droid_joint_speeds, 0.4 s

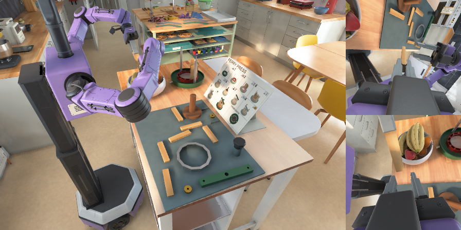R joints 117 65 83 124 -28 -72 -14, 397 -83 1211, 0 68 -73, 100 -1 0, 38. L joints 137 55 69 121 -19 -65 75, 387 40 1256, 1 -68 -73, 2 -73 68, 11. Torso joints 828. Base. Camera 94 -997 1674, 35 69 -64, 89 -46 -1

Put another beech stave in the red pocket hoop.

[0.11, -0.04, -0.14, -0.57, 0.18, -0.82, -0.02, 0.56, 0.37, 0.30, -0.24, -0.06, 0.10, -0.99, 0.61, 1.00, -0.001, 0.000, 0.000, 0.000]
